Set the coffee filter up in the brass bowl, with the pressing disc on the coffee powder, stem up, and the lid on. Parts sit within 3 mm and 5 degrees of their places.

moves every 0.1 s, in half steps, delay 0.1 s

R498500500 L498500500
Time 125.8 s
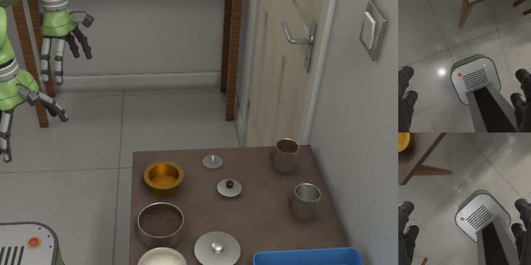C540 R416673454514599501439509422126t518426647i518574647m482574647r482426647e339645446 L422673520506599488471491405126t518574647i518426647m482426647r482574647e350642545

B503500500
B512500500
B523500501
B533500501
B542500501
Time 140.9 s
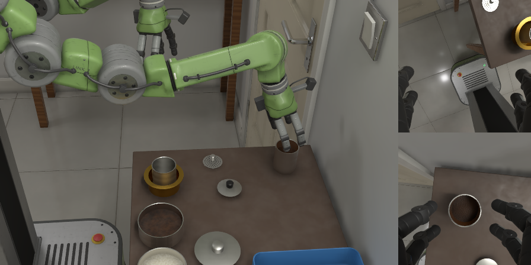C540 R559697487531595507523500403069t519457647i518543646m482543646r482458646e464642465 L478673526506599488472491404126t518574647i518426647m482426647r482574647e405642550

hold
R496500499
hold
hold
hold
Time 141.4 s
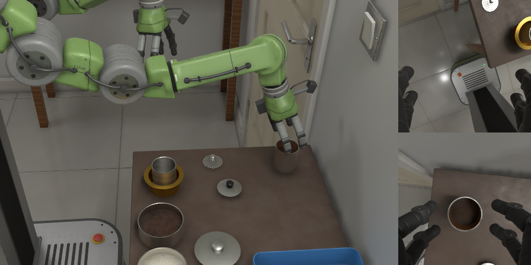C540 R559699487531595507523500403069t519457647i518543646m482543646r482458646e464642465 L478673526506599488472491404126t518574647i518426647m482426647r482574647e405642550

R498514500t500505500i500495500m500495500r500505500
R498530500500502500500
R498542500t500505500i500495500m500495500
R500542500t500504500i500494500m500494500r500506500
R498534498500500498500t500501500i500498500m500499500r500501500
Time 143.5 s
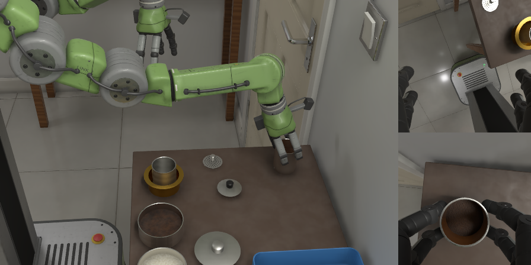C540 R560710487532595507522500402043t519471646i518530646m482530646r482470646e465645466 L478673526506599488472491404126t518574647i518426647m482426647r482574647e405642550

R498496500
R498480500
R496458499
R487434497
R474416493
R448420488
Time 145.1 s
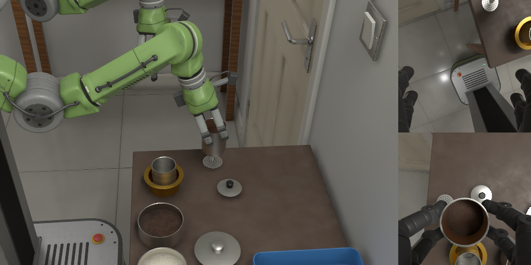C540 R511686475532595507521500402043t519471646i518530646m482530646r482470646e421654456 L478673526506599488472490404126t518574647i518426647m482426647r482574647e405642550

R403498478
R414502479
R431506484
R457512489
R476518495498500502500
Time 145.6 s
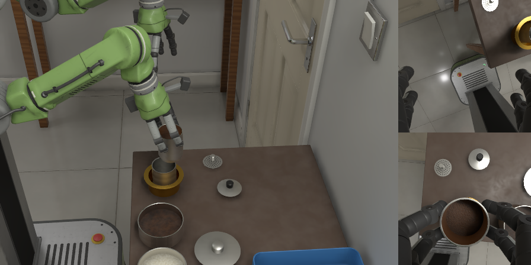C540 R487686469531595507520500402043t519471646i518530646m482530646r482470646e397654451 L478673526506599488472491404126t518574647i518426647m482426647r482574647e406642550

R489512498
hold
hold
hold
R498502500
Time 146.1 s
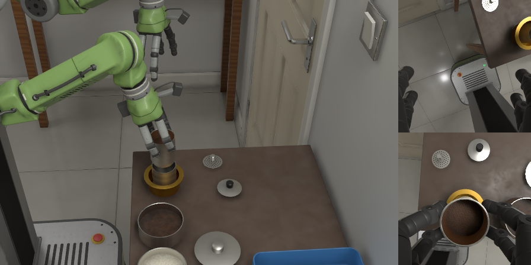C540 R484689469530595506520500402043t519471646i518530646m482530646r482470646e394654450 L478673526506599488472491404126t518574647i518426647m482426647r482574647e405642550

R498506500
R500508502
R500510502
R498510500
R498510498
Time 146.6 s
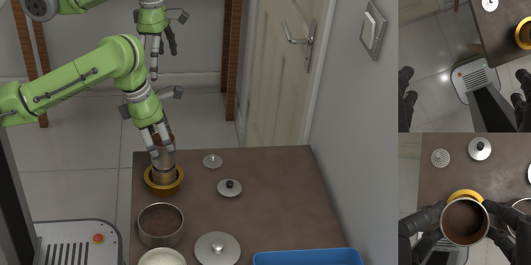C540 R484691469530595506520500402043t519471646i518530646m482530646r482470646e394655450 L478673526506599488472491404126t518574647i518426647m482426647r482574647e405642550

R498510500
R498508500
R498508500500500500500
R498510500
R498508500
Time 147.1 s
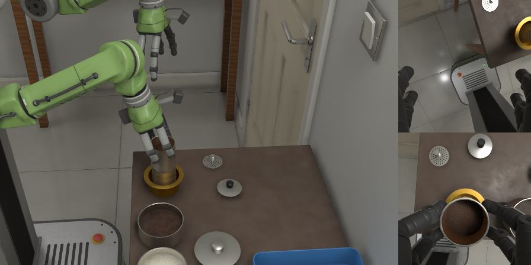C540 R484694469530595506520500402043t519471646i518530646m482530646r482470646e393655450 L478673526506599488472491404126t518574647i518426647m482426647r482574647e405642550

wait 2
Rt500505499i500493499m500493499r500507499
R500500500t500501500i500499500m500499500r500501500
Rt500499500i500501500m500501500r500499500
Rt500498500i500501500m500501500r500499500
Rt500498500i500502500m500502500r500498500
R498496500t500497500i500502500m500503500r500498500
R498480500t500493500i500508500m500507500r500492500
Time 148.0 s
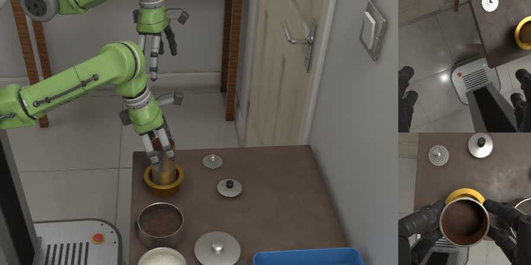C540 R484695469530595506520500402047t519468647i518532647m482532646r482468646e393656450 L478673526506599488472491404126t518574647i518426647m482426647r482574647e405642550

R500462502i500507500r500494500
R508444507500498500500
R519434514
R543450530500496502500
R565480546500492502500
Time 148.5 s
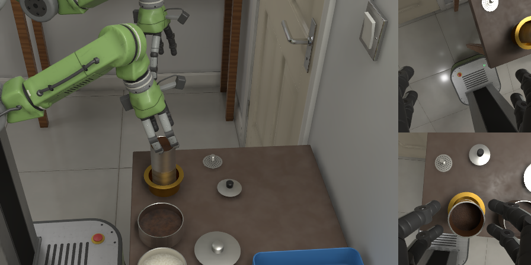C540 R486683470530595506521500402061t519462646i518539647m482539646r482462646e398653451 L478673526506599488472491404126t518574647i518426647m482426647r482574647e405642550

R577506553500492502500
R579526555500492500500
R579542555500492500500
R572552552500492500500
R560564542502492498500
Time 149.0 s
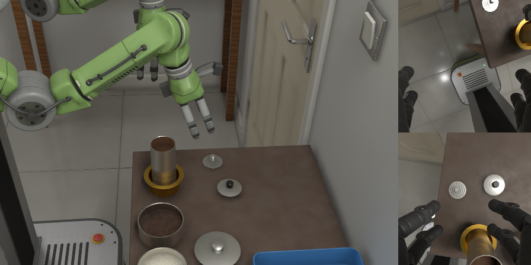C540 R507687484527596508528500404061t519462646i518539647m482539646r482462646e421654457 L478673526506599488472491404126t518574647i518426647m482426647r482574647e405642550

R546574533502492498500
R527574521
R510568508502498498500
R500552502
R498534500
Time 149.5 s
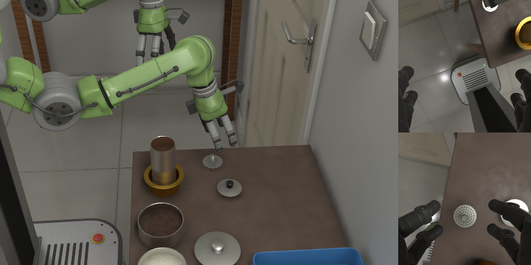C540 R518705492526596509533500406061t519462646i518539647m482539646r482462646e430657460 L478673526506599488472491404126t518574647i518426647m482426647r482574647e405642550

R498516498
hold
hold
R498500500
R498502500t499503500i500497500m500497500r500503500
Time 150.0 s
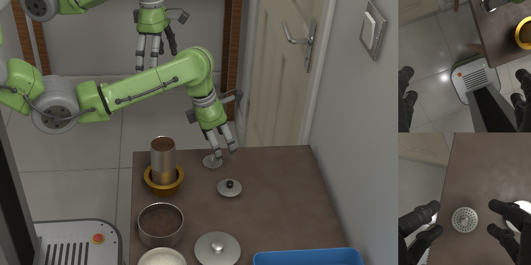C540 R518710492527596510533500406061t519462646i518539647m482539646r482462646e429658460 L478673526506599488472491404126t518574647i518426647m482426647r482574647e405642550

R498510500t499508500i500492500m500492500r500508500
R498518500t500512500i500488500m500488500r500512500
R498526500t500512500i500488500m500488500r500512500
R498530498t500512500i500488500m500488500r500512500
R498526498500498498500t500502500i500497500m500497500r500503500
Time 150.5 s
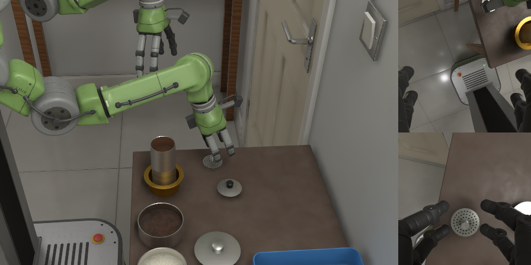C540 R518715492527596510533500406036t518475647i518527647m482527646r482473647e429659460 L478673526506599488472491404126t518574647i518426647m482426647r482574647e405642550

R498516500t500505498i500493498m500493498r500507498
R498506500t500503500i500496500m500496500r500504500
R498500500t500503499i500496499m500497499r500504499
Rt500503500i500495499m500496499r500505499
Rt500499500i500500501m500501500r500499500
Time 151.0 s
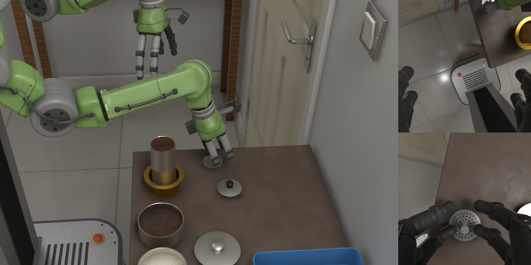C540 R518718492528596510534500406023t518481646i518520646m482520646r482481646e428660460 L478673526506599488472491404126t518574647i518426647m482426647r482574647e405642550

Rt500502500i500496500m500496500r500503500
Rt500502501i500498501m500498501r500502501
Rt500503501i500496500
Rt500503501i500496501m500497501r500503501
Rt500505500i500496500m500496500r500504500
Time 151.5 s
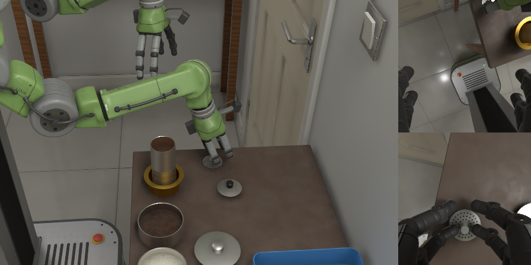C540 R518718492528596510534500406016t518484647i518515646m482517646r482484646e428660460 L478673526506599488472491404126t518574647i518426647m482426647r482574647e405642550

Rt500505500i500495500m500496500r500504500
Rt500505500i500495500m500495500r500505500
Rt500505500i500495500
Rt500505500i500495500m500501500r500499500
Rt500505500i500495500
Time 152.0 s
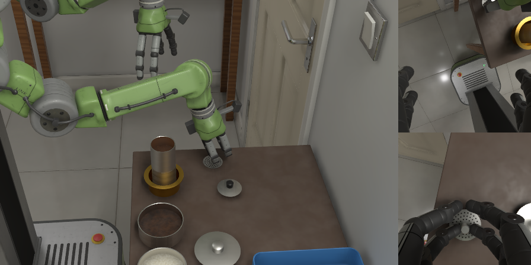C540 R518718492528596510534500406001t518491647i518509647m482513647r482487647e428660460 L478673526506599488472491404126t518574647i518426647m482426647r482574647e405642550

Rt500502499i500496498m500494498r500506498
Rt500504497i500492496m500488496r500512496
R498496500i500493496m500490497r500510497
R498480500t500501499i500497498m500494498r500506498
R498460500
R498434500500502500500
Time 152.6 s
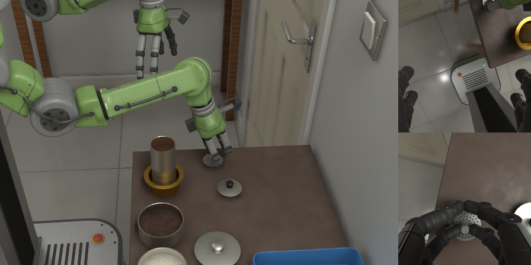C540 R518715492528596510534500406000t518493646i518506646m482513647r482488647e428660460 L478673526506599488472491404126t518574647i518426647m482426647r482574647e405642550

R498412498500504502500t500502499
R495398497500506502500
R488398492500508500500
R474404481500508500500
R456414468500508500500
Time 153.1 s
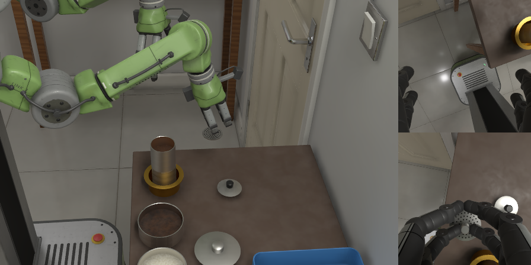C540 R516691491529595509529500404000t518493646i518506646m482513647r482488647e429655460 L478673526506599488472491404126t518574647i518426647m482426647r482574647e405642550

R439436454498508502500
R427454444498508502500
R422472441500508502500
R422484441500506502500
R432494449498504502500
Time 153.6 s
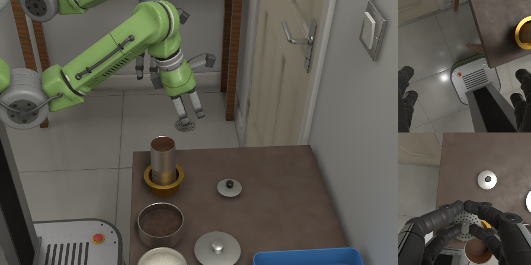C540 R498677477529595507522501403000t518493646i518506646m482513647r482488647e416651455 L478673526506599488472490404126t518574647i518426647m482426647r482574647e405642550

R447500460
R464508473
R481516486
R491512496
hold
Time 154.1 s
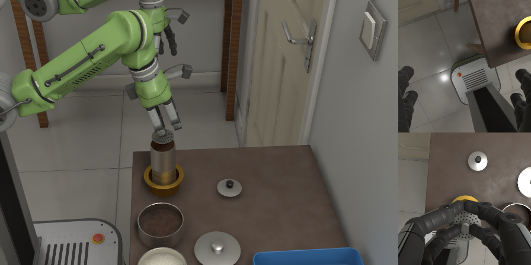C540 R488679469529596506521500402000t518493646i518506646m482513647r482488647e402651452 L478673526506599488472491404126t518574647i518426647m482426647r482574647e405642550

hold
hold
R498508500500500498500
R498518500
R498522500
R498522500
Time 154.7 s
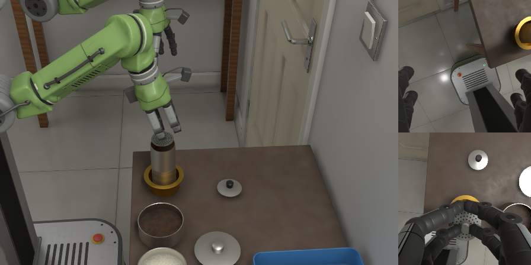C540 R488681469529595506521500402000t518493646i518506646m482513647r482488647e401652451 L478673526506599488472491404126t518574647i518426647m482426647r482574647e405642550

R500522500
R500522500
R498520500
R498516500
hold
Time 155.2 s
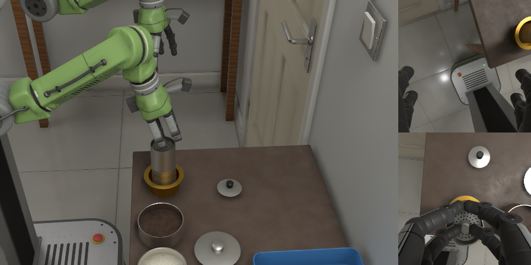C540 R488687469529596506521500402000t518493646i518506646m482513647r482488647e399654451 L478673526506599488472491404126t518574647i518426647m482426647r482574647e405642550

hold
hold
R498500498t500501499i500499499m500495498r500505498
Rt500497500i500503500m500498499r500501499
Rt500492501i500508501m500502500r500497500
Rt500491501i500510501m500504500r500496500
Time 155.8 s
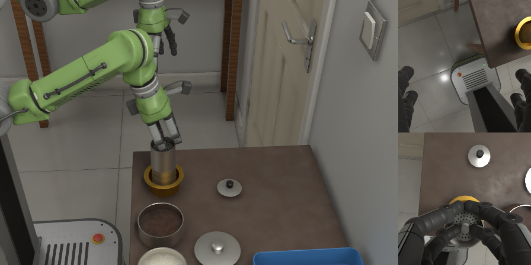C540 R488688469529595506521500402000t518492646i518507645m482513647r482488647e399655451 L478673526506599488472491404126t518574647i518426647m482426647r482574647e405642550

Rr500496500
Rr500498500
hold
hold
R498494500
R498486500
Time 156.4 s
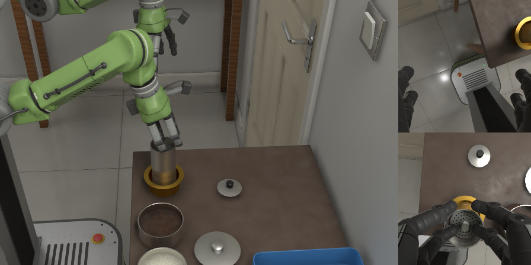C540 R488688469529595506521500402017t518483647i518517646m482517647r482483647e399655451 L478673526506599488472491404126t518574647i518426647m482426647r482574647e405642550

R498474500
R498464500
R500460500
R500466500
R498478500
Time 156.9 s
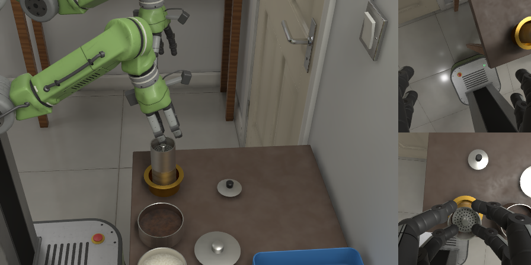C540 R488681469529595506521500402018t518483647i518517646m482517647r482483647e401652451 L478673526506599488472491404126t518574647i518426647m482426647r482574647e405642550

hold
hold
hold
R506494501t500497500i500503500m500503500r500497500
R516492499t500492500i500508500m500508500r500492500
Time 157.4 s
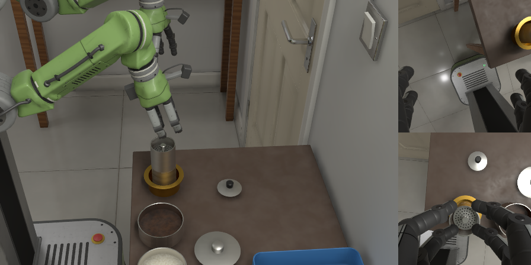C540 R488678469529596506521500402018t518483647i518517646m482517647r482483647e402651452 L478673526506599488472491404126t518574647i518426647m482426647r482574647e405642550

R536508496500502500500t500488500i500512500m500512500r500488500
R558528496498504500500t500491500
R574542494500506498500
R583552495500508498500i500502500
R583556495500508500500
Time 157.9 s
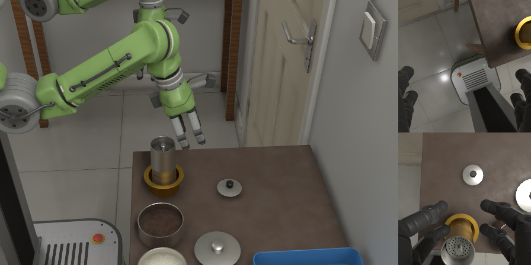C540 R503685468529596505518500402042t518471647i518529647m482529647r482472647e413653454 L478673526506599488472491404126t518574647i518426647m482426647r482574647e405642550

R582556493500506498500
R576556494502506498500
R569558496502506498500
R554556495
R538550496499504496500
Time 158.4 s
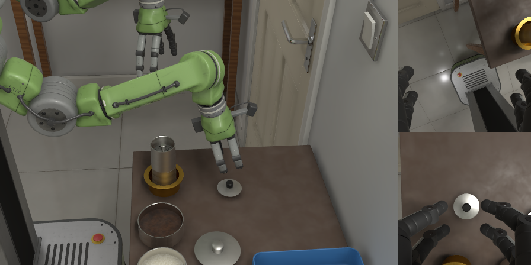C540 R524701467528596503512500401042t518471647i518529647m482529647r482471647e430656456 L478673526506599488472491404126t518574647i518426647m482426647r482574647e405642550

R518540498
R504528499
R498514500
hold
hold
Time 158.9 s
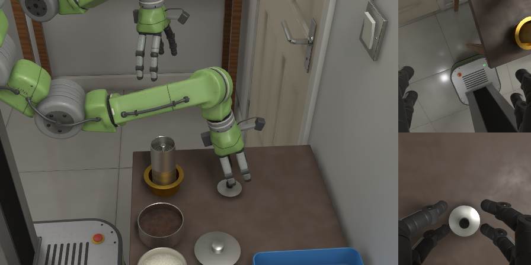C540 R528709467530595503511499401042t518471647i518529647m482529647r482471647e434658456 L478673526506599488472491404126t518574647i518426647m482426647r482574647e405642550

hold
R498510500t500505500i500495500m500495500r500506500
R498520500
R498526500502498502500t500505500i500495500m500495500r500506500
R498528500m500497499r500503499
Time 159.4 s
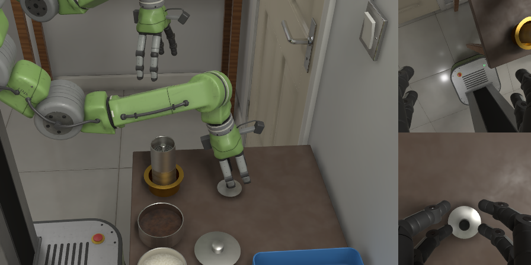C540 R528712467530595503511500401034t518475647i518525647m482525647r482476647e433659456 L478673526506599488472491404126t518574647i518426647m482426647r482574647e405642550

R498524498t500505499i500493498m500492498r500508498
R498516500t500501500i500498500m500498500r500503500
R498508500t500504499i500494499m500494499r500506499
Rt500499501i500502501m500502501r500497501
hold
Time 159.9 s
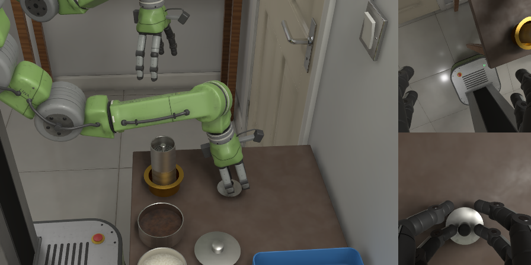C540 R528717467529596504511500401023t518480646i518519646m482519646r482482646e433659456 L478673526506599488472491404126t518574647i518426647m482426647r482574647e405642550

hold
Rt500503500i500498500m500498500r500503500
Rt500506500i500495500m500495500r500505500
Rt500506500r500505500
Rt500506500i500495500m500495500r500505500
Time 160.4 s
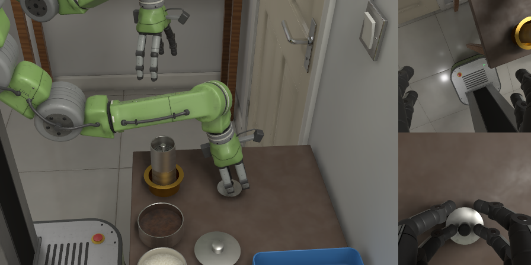C540 R528717467529596504511500401020t518483647i518519646m482518646r482482647e433659456 L478673526506599488472491404126t518574647i518426647m482426647r482574647e405642550

Rt500506500i500495500m500495500r500505500
Rt500506500i500495500m500495500r500505500
Rt500506500i500495500m500501500r500500499
Rt500506499i500495500m500501499r500500499
Rt500505499i500495500m500500499
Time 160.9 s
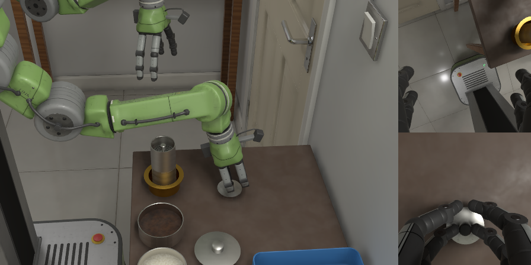C540 R528717467529596504511500401004t518492647i518512647m482516647r482485647e433659456 L478673526506599488472491404126t518574647i518426647m482426647r482574647e405642550

Rt500503500i500495500
Ri500495500
Rt500501499i500497498m500497499r500503499
Rt500505497i500492496m500492497r500509497
Rt500503498i500496497m500495498r500505498
R498496500
